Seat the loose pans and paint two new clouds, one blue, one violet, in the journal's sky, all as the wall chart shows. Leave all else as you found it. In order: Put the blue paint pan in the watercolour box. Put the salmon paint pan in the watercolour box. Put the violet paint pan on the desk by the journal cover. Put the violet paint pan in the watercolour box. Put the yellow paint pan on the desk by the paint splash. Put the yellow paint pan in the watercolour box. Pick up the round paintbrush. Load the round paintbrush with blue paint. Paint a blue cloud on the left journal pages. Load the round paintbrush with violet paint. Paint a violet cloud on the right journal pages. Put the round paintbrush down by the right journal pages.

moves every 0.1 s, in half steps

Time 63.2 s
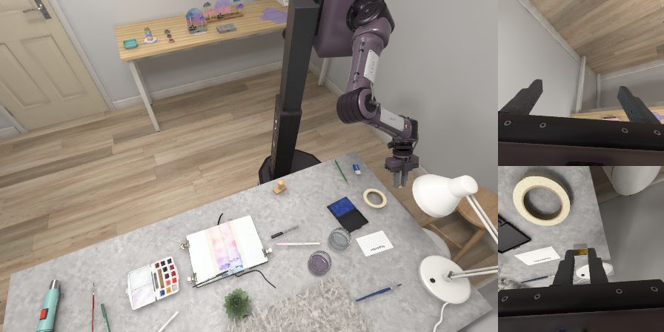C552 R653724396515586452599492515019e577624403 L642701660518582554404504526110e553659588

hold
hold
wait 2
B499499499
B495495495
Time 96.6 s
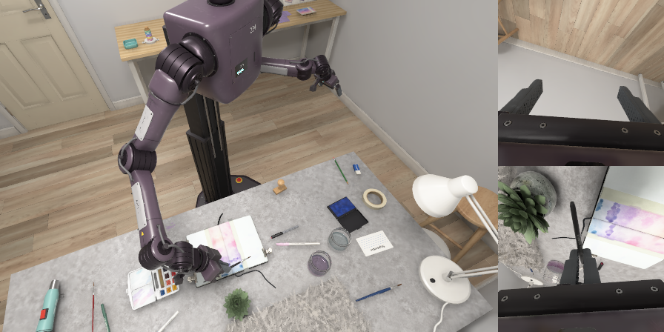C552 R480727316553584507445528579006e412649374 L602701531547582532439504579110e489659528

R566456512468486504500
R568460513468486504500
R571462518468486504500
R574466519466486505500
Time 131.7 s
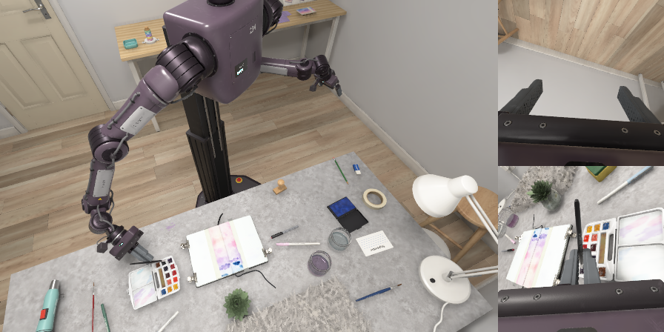C552 R408732323573554458432550447006e396635377 L602701531547582532439504579110e489659528

R495500496
R494500497
R498498501e494490501
R505500504e488482495
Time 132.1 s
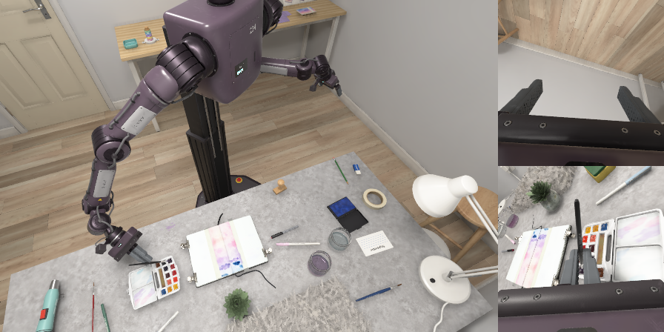C552 R407732323573554458432551447006e396635378 L602701531547582532439504579110e489659528

R506500506e494486494
R505498504
hold
R499500498
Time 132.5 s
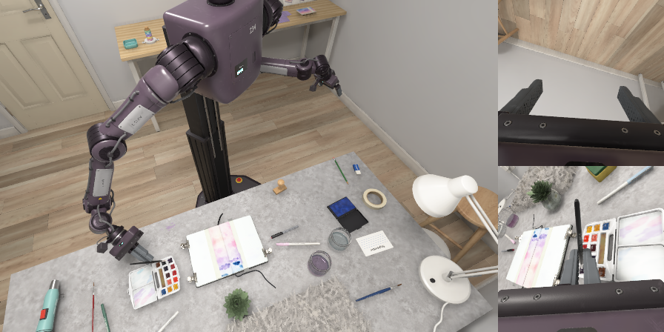C552 R408732323573554458432550447006e395633377 L602701531547582532439504579110e489659528

R495500496
R494496497
R496482497
R504466500
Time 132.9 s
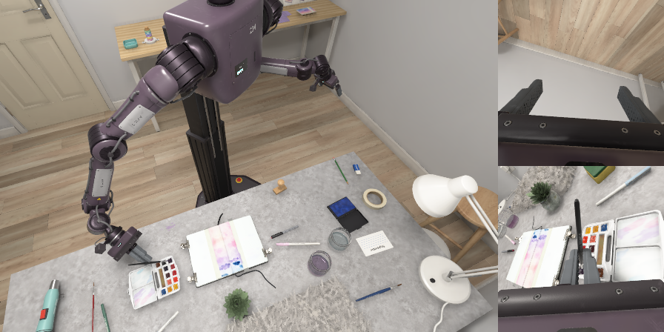C552 R407731322573554458432550447006e395633376 L602701531547582532439504579110e489659528

R531458506500504500500
R560456513500510500500
R581470520500514500500
R596486525500516500500
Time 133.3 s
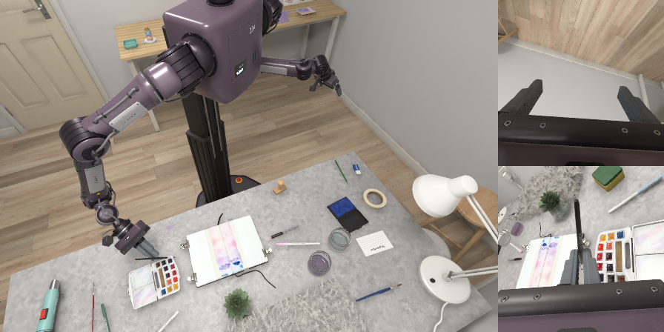C552 R418723324569555453428550452006e394615362 L602701531547582532439504579110e489659528

R600496525500516500500
R602498524499516498500
R601500523499516498500
R598504522502516499500
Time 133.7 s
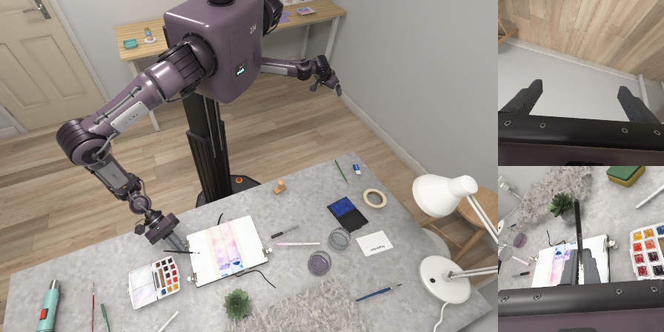C552 R441723329562554444422550462006e397613357 L602701531547582532439504579110e489659528

R591516521502514499500
R578526519500512500500e503544519
R558524514500510500500
R537520510500506500500
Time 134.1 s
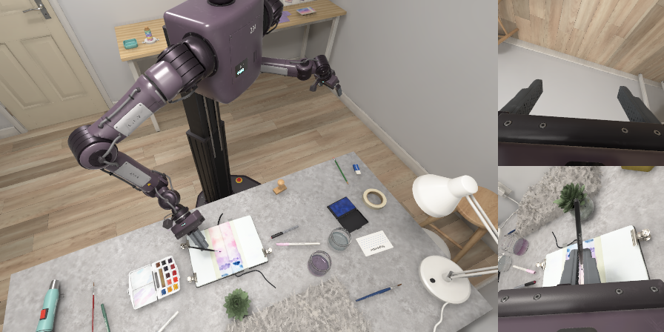C552 R458728333557554438419550470006e398621360 L602701531547582532439504579110e489659528

R516512505
R504504503
hold
hold
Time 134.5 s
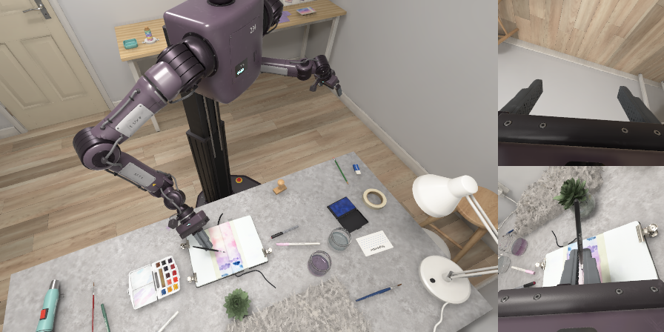C552 R460730333556554437419550470006e398623362 L602701531547582532439504579110e489659528

hold
hold
R498498501
hold
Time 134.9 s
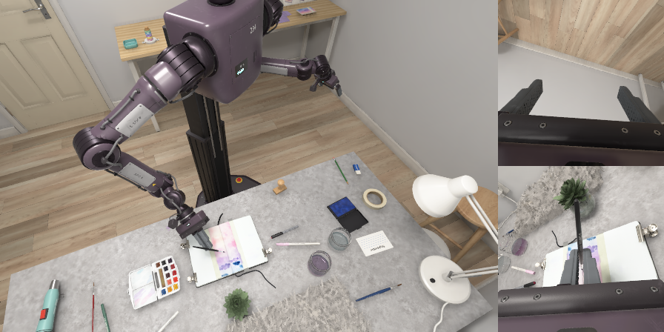C552 R460729333556554437419550470006e398623362 L602701531547582532439504579110e489659528

R498498501
hold
hold
R500508500
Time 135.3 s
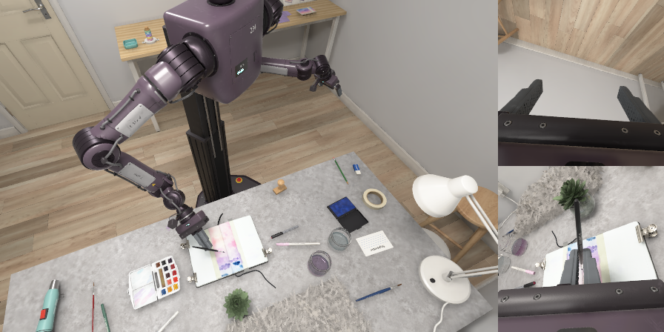C552 R460729333556554437419550470006e398623362 L602701531547582532439504579110e489659528

R501516497
R500516500
R498510501
R491504500
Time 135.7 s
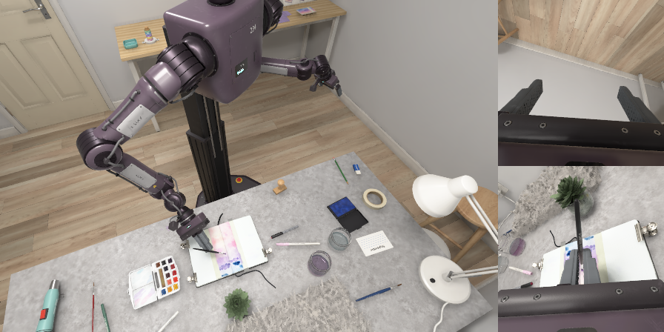C552 R460732333556554437419551470006e398626364 L602701531547582532439504579110e489659527

R485504497
R478502494
R476502493
R478502494
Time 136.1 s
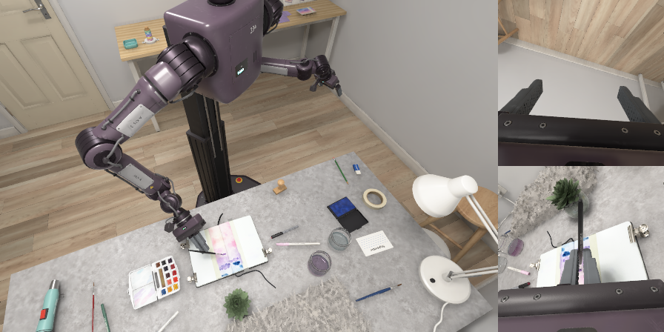C552 R456733332557554438419551470006e398625363 L602701531547582532439504579110e489659528

R481500494501502502500
R487494498
R500488500
R526490506
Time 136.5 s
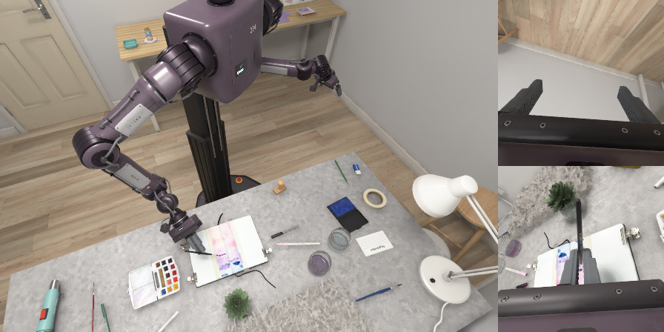C552 R454732331556555438418550471006e398623362 L602701531547582532439504579110e489659528

R544496510
R532504508
R511508503
R496506500
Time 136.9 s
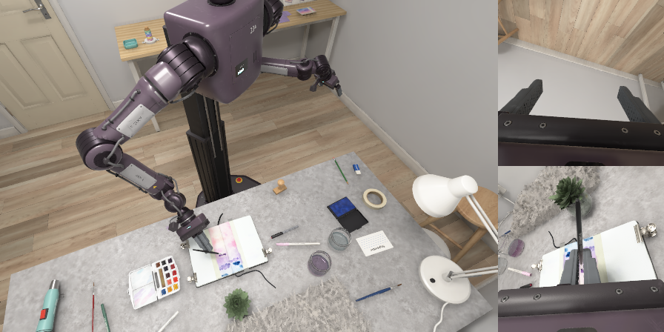C552 R460732332556554437418550471006e398625363 L602701531547582532439504579110e489659528

R486504499
R477502495
R476500493
R478500494
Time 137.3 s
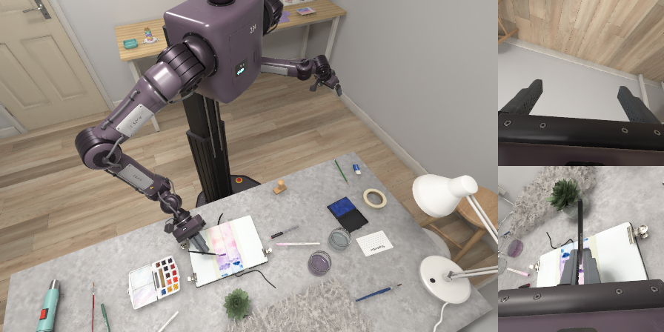C552 R456733331556554438419551471006e398625363 L602701531547582532439504579110e489659528

R482500496
R489494497
R500490500
R522490504
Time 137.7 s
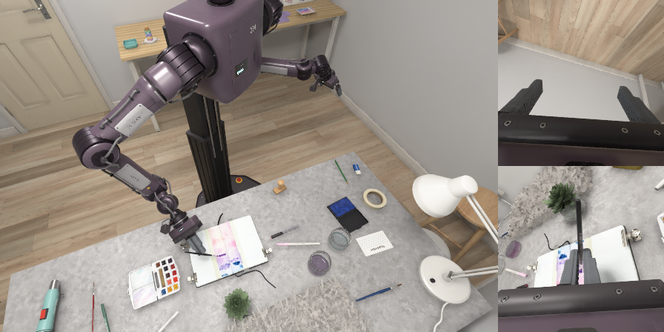C552 R454732330556555438418550471006e398623362 L602701531547582532439504579110e489659528

R539496509
R529504507
R509508504
R491506500
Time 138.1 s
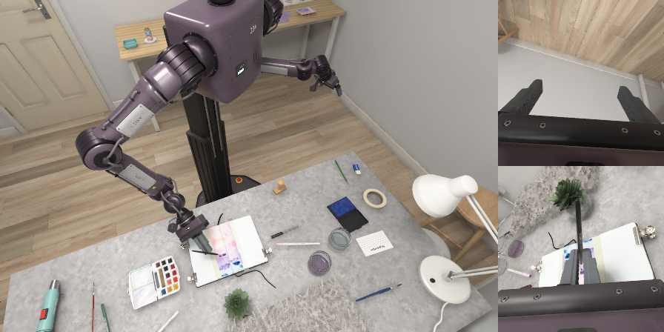C552 R460732331556554437418550471006e398625363 L602701531547582532439504579110e489659528

R480504497
R477502495
R478500494
R486494496
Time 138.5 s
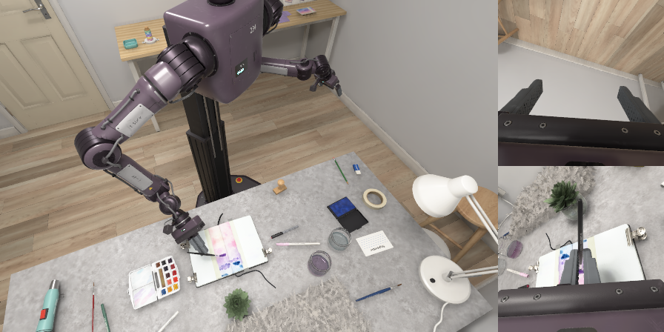C552 R456733330556554438419551471006e398624363 L602701531547582532439504579110e489659528

R497490499
R514490501
R524496503
R518504504
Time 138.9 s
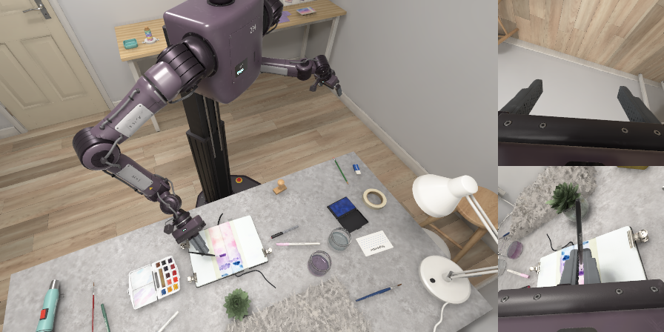C552 R458731330556555437418550471006e398623362 L602701531547582532439504579110e489659528

R505510502
R496506500
R489502501
R487502498
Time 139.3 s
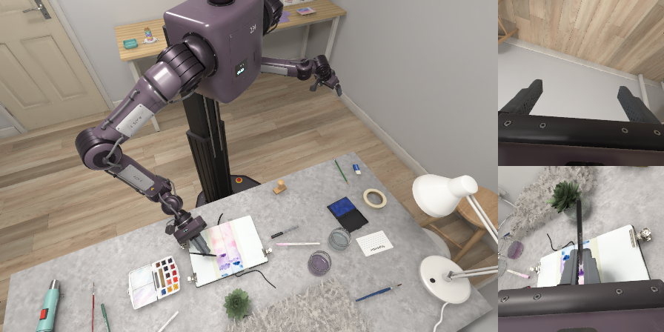C552 R458732330556554437419551471006e398625363 L602701531547582532439504579110e489659528

R487500498
R492492498
R500482500
R520466503
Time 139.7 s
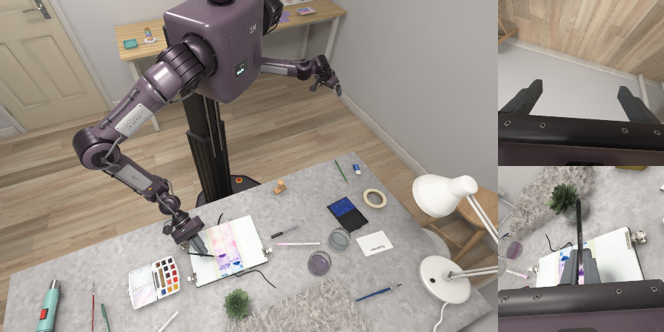C552 R456731329556555438418550471006e398622361 L602701531547582532439504579110e489659528

R540458506
R548458504
R544464506
R527480504
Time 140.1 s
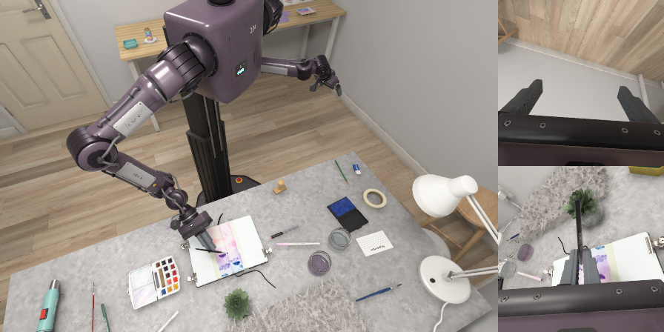C552 R465722330555555437418550471006e400618357 L602701531547582532439504579110e489659528

hold
R498498501
hold
hold
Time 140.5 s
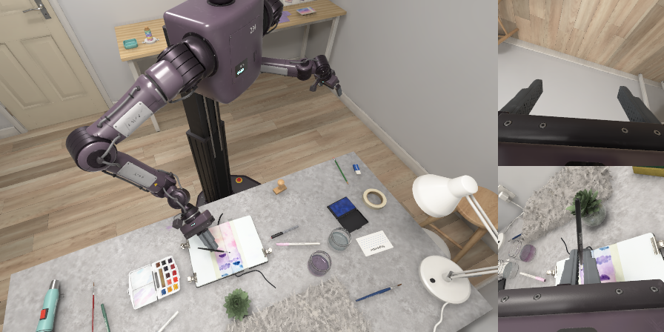C552 R466722330556555437419550471006e400617356 L602701531547582532439504579110e489659528

R489506501
R478516501
R469526501497500499500
R461530499
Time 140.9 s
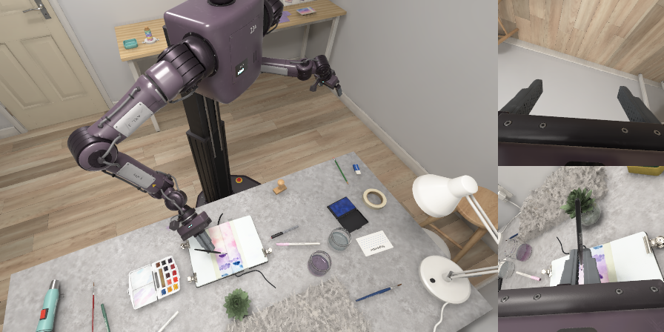C552 R462725330556554437419550471006e399620359 L602701531547582532439504579110e489659528

R463526499
R473520501
R488516502
R496516502
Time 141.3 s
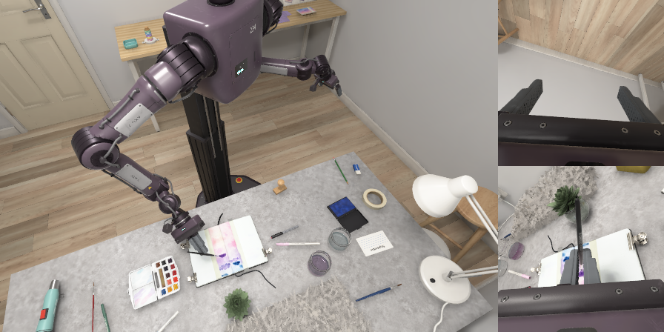C552 R456730329556554437419550471006e398623362 L602701531547582532439504579110e489659527

R498514501
R498508501
R494502501
R488502504
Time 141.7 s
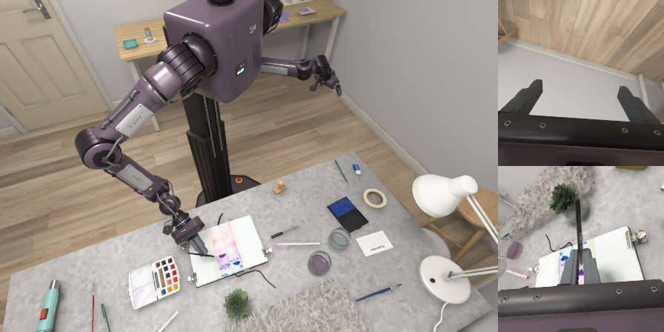C552 R456732329556553437419551471006e398625363 L602701531547582532439504579110e489659527

R485502506499502503500
R485500506
R489492506
R499482503
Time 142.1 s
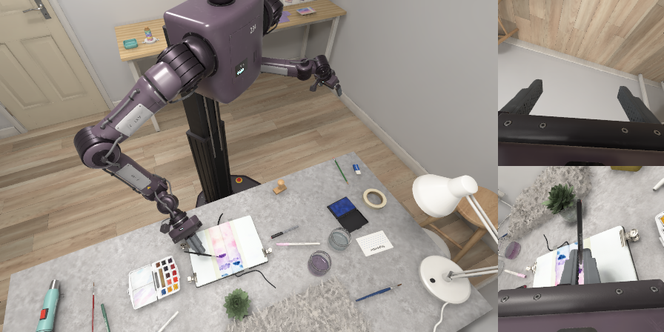C552 R453732330555554436418550471006e397624364 L602701531547582532439504579110e489659528

R527466499
R550456500
R560458502
R557466501
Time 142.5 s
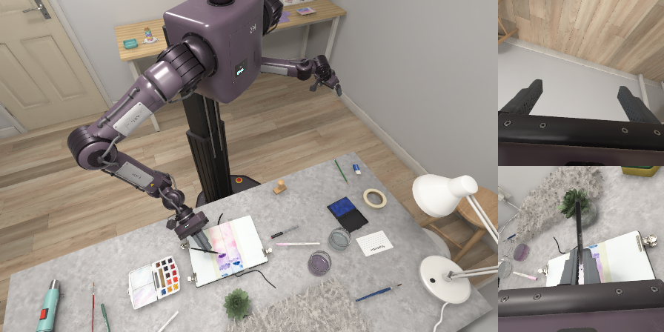C552 R462724330555554436418549471006e399619358 L602701531547582532439504579110e489659528

R535478502
hold
hold
hold
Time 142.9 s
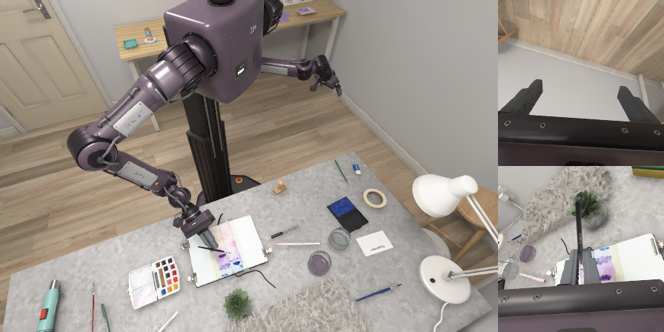C552 R467721330555554436418550471006e399618357 L602701531547582532439504579110e489659528

hold
hold
R516496500
R538492498
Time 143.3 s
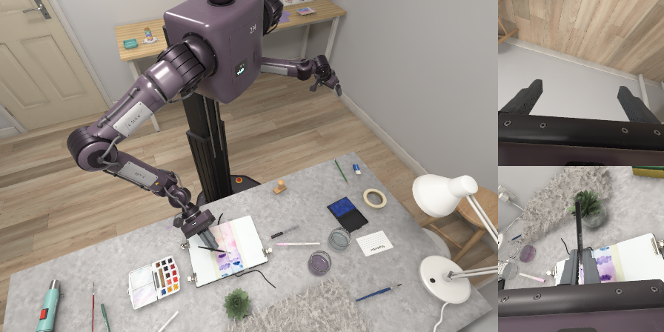C552 R468721330555554436418550471006e400618357 L602701531547582532439504579110e489659528

R562486496
R580482496
R593480495
R600478496502498499500
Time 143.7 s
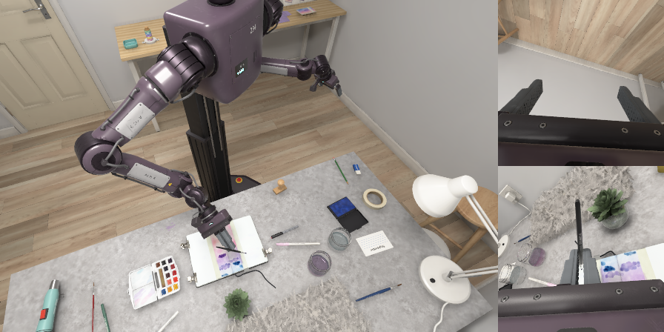C552 R485718329555554436418550471006e402623357 L602701531547582532439504579110e489659528

R602476495
R601478493
R602478495
R600476496
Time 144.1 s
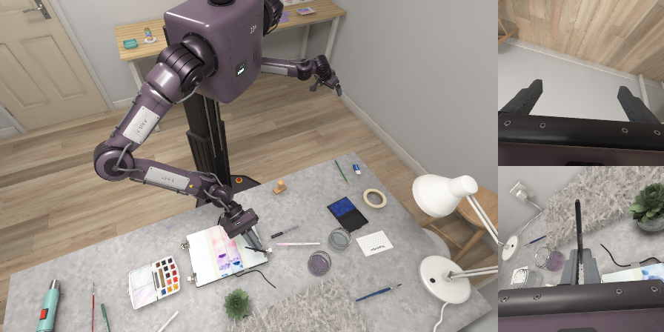C552 R508714327555554437418550471006e408633359 L602701531547582532439504579110e489659528

R600476496
R602478495
R602482495
R602486495
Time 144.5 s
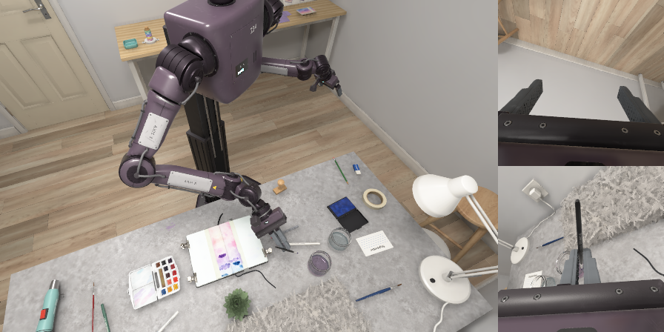C552 R531709325555554437418550471006e419646362 L602701531547582532439504579110e489659527

R602492495
R597502495
R575532496
R547560499
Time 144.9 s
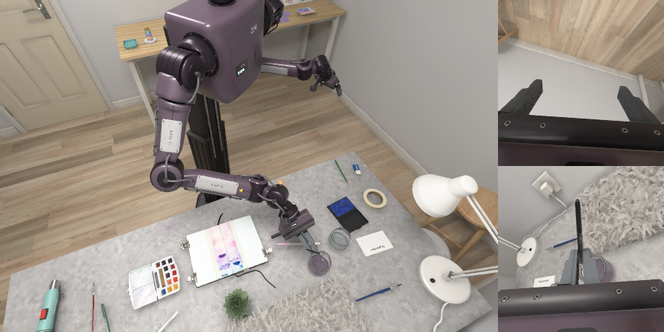C552 R552712324555554437418550471006e437655365 L603701531547582532439504579110e489659527

R519576501
R501578502
R494564501
R495544498
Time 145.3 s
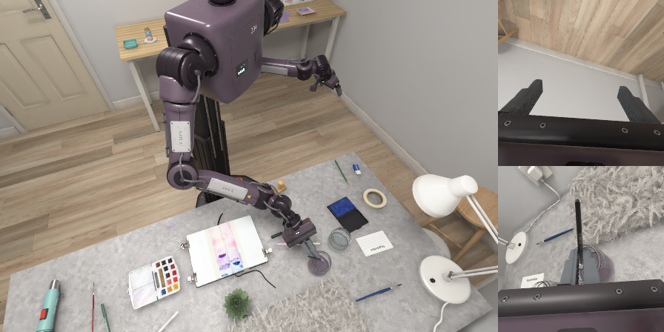C552 R555728324556554437419550471006e445659370 L602701531547582532439504579110e488659527

R499522482
R501506477
R490500510
R479498545
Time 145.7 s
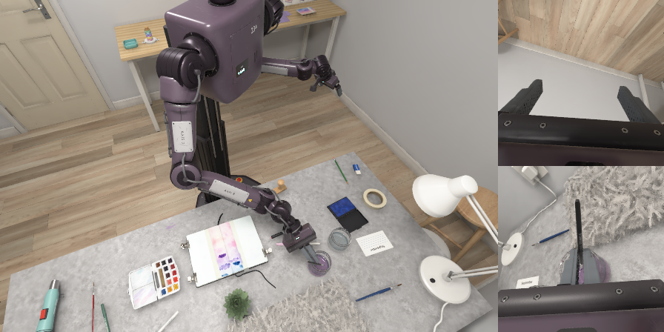C552 R555731323556554437418550471006e447660370 L603702531547582532439504579110e488659527

R496498530500500500500
R518498490
R515498465
R499500464
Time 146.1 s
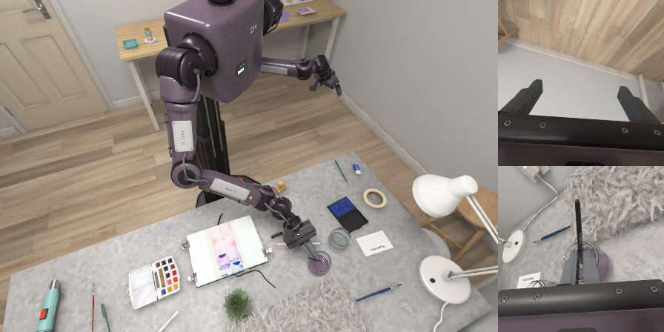C552 R556730323556554437418550471006e448660370 L602702531547582532439504579110e488659527

R483500507
R476496545
R496496530
R519498492
